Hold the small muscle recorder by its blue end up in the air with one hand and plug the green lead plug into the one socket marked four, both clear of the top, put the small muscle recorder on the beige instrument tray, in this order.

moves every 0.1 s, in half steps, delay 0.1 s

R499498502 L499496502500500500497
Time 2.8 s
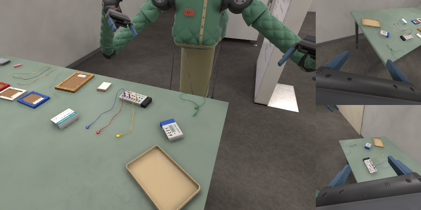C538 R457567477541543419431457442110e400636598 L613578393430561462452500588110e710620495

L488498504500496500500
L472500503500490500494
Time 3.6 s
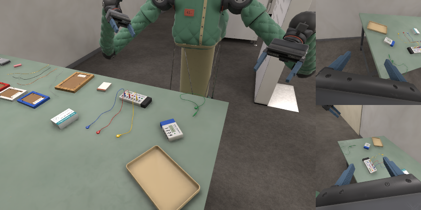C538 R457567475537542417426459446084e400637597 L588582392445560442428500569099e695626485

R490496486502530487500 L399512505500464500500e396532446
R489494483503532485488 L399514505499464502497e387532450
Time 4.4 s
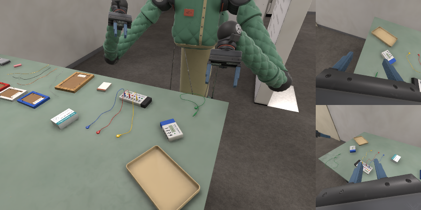C538 R451567467506541409404479484033e407642583 L546591393480559422403501526087e656630465

R493496488503526488487 L429526506500474500497e484392425
R493496488503528488500 L427530505500474500500e471382424
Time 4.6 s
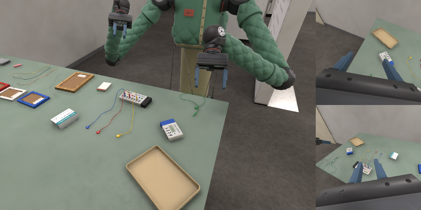C538 R450567466499542409402484493020e409643579 L538594394488559420401501516084e655619457

R493498486503530488500 L425536506502472501500e447396432
R491498485503532488500 L417540506502470501500e420412440
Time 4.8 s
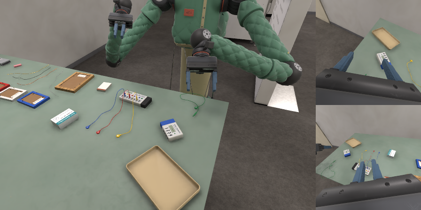C538 R449567464489544411401489507020e411644574 L528599394499559419400501502084e650608450

R491498485504532486500 L415542506502470501500e401436454
R492498487503530488500e505488460 L414546508500470500500e386454466
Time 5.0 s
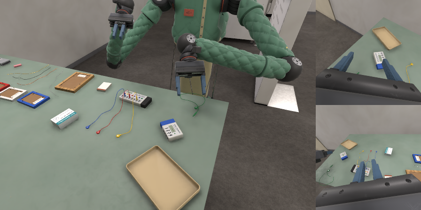C538 R448567462482546413402494518020e414644569 L519604394507559419400501491084e640600445

R493496488503528488500e482472476 L415546509500470500500e383456471
R494496491501522491500e474468488 L419546511500470500500e384452476
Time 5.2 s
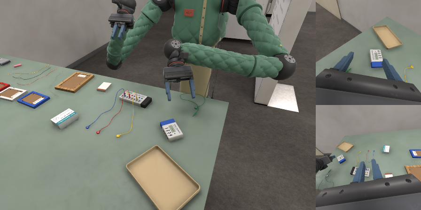C538 R447567461477547415403497525020e412641566 L512609395515558420401501483084e628596441

R496496495502514494500e480476494 L427540509499474502500e393452485
R501498498501508496500 L443532506501480503500e416460490
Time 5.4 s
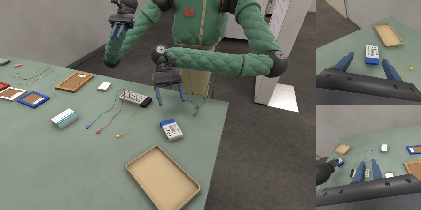C538 R446567460473548417405500531020e410638565 L502614396524558422404501471084e617590440

L465520503502486501500e439464494
L486510503e466480497
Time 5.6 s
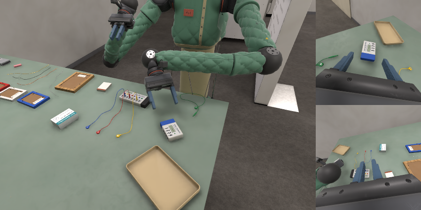C538 R446567460472548417405501532020e410637564 L499616396527558423406501467084e611586439

Le484494499
L501496503
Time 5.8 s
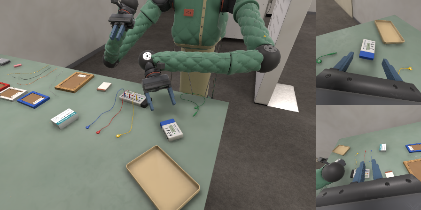C538 R446567460472548417405501532020e410637564 L499617396527558424406501467084e610585438

hold
hold
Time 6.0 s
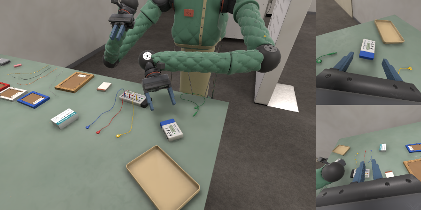C538 R446567460472548417405501532020e410637564 L499616396527559424406501467084e610585438

L502498501
R503496502
R506494502 L504496501
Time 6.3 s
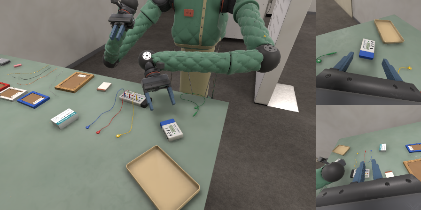C538 R446567460472548417405501532020e410638564 L499616396527559424406501467084e610585438

hold
hold
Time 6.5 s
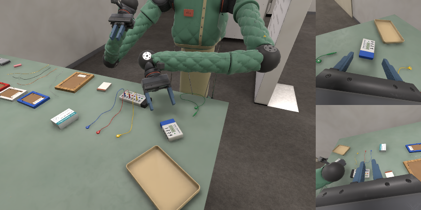C538 R446567460472548417405501532020e410637564 L499616396527559424406501467084e610585438

R503496502
hold
L504500498500500500496
L510514488e499488497
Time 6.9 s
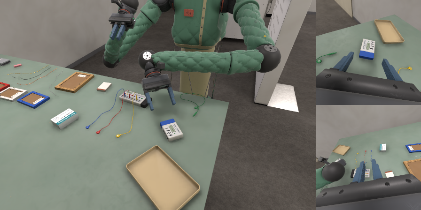C538 R446567460472548417405501532020e410637564 L499616396527559424406501467084e610585438

L515532474499498502492e504470493
L521546461e503464492
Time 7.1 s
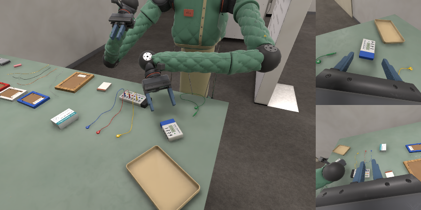C538 R447567460472548417405501532020e410637564 L500620393527558424406500467076e611581437

L520554458e500464493
L517546466e494466494
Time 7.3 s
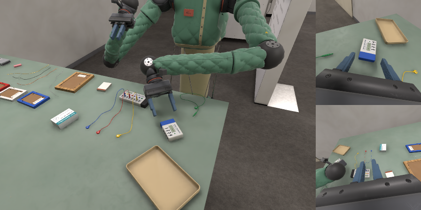C538 R447567460472548417405501532020e410637564 L502624389528558424406500466076e612577437

L511528479e489470495
L507512493e489486498
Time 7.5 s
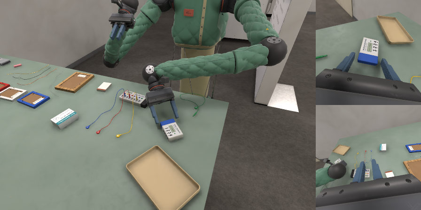C538 R446567460472548417405501532020e410637564 L503630386528558424406500466076e612573436

L503500499
hold
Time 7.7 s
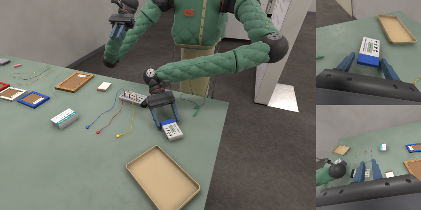C538 R446567460472548417405501532020e410637564 L504630385528558424406500466076e612572436

L502496501500500500469
hold
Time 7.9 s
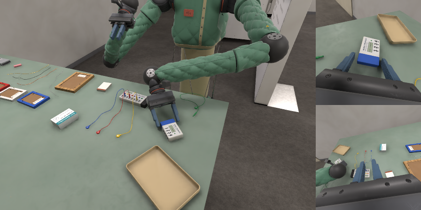C538 R447567460472548417405501532020e410637564 L504630385528558424406500466070e612572436

hold
hold
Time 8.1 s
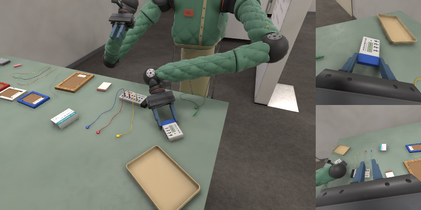C538 R447567460472548417405501532020e410637564 L503630385528558424406500466059e612572436

hold
hold
R512502496e483482508 L503478502e491480499
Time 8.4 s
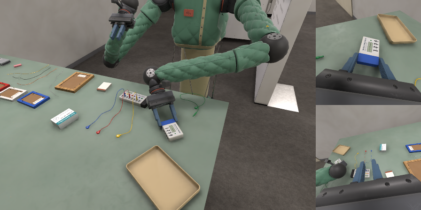C538 R447567460472548417405501532020e410637564 L504630385528558424406500466059e612572436

R525510488502502501500e467466510 L503454502e493464496
R539518480502504501500e463456502 L503422499499502502500e501456496
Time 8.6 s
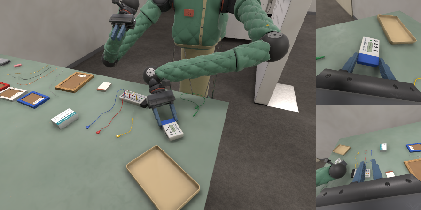C538 R448568459472549417405500532020e406634565 L504626385527558423406500466059e612567435

R551524476500506500500e469454489 L507412497500506500500
R561530468500506500500e478456476 L515414491500516500500
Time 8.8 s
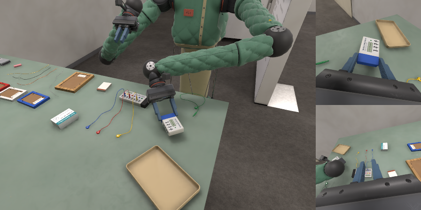C538 R453571456470549418406500535020e403628564 L504618385526558423405500468059e614563435

R566534465500506500500e485456464 L522428485500528500500
R569536464501506498500e492458457 L526458481500536500500
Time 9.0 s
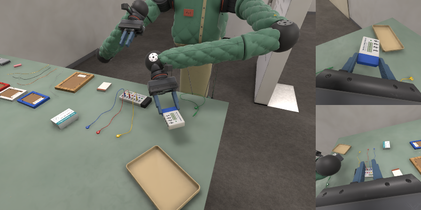C538 R460575452468549419407500537020e401624560 L506610384519559421403500477059e620558434

R570538462501506498500e497458450 L528476480500538500500
R570538462503506499500e488438445 L526490481500538500500
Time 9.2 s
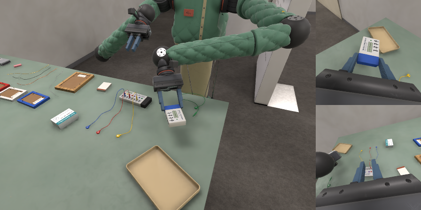C538 R467579448466549420408500539020e401619554 L508608382508559419400500491059e629555434

R569538464503506499500e482416440 L524492482499540502500
R569536464501506498500e487408436 L525490483499540502500
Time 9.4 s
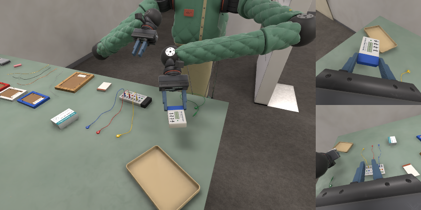C538 R474584444464550421409500542020e399610548 L511607379496559419400500505059e637554435

R566536465501506498500e501420433 L527490484500540500500
R566536465501506498500e513432429 L527490484500538500500
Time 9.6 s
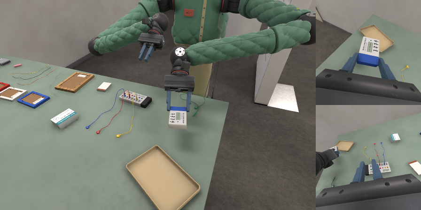C538 R481588440462550422410500544020e399601541 L513607378485559420402500519059e645553436

R566538465503506499500e528446425 L527492484500538500500
R569538464503506499500e538458424 L527492484499540502500
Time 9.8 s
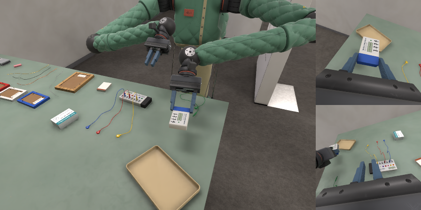C538 R489593435459550424412500547020e401595533 L517606375471559424407500536059e653552438

R569536464501506498500e545468427 L527492484499540502500
R568536466501506498500e550476430 L526492486500538500500
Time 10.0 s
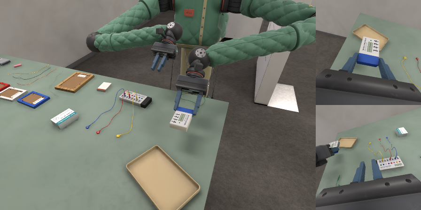C538 R495596432458550424413500548020e406591525 L519606374463558428411500545059e661551440

R566538465501506498500e558482430 L526490486500540500500
R566538465503506499500e558472430 L528490487500540500500
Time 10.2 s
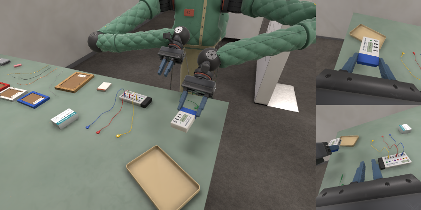C538 R503602427456551426414500551020e411589518 L522605372451559435420500560059e667550442

R567538463503506499500e560456427 L528492487500540500500
R568536466501508498500e562446428 L527490489500540500500
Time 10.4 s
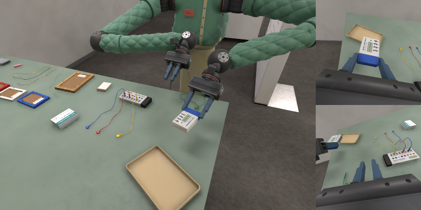C538 R510606423454551428415499553020e417584511 L525605370443559443430500571059e672547444

R565538466501508498500e564450432 L527492489500538500500
R557532471501506498500e563454441 L524490489500534500500
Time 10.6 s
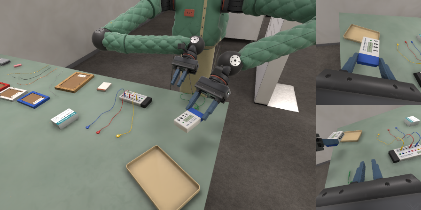C538 R517610420452552429417499556020e424578503 L528604369435559451440500580059e675542446

R550528475501504498500e556460451 L520492492500530500500
R547524476500504500500e560460453 L519490493500528500500e499486502
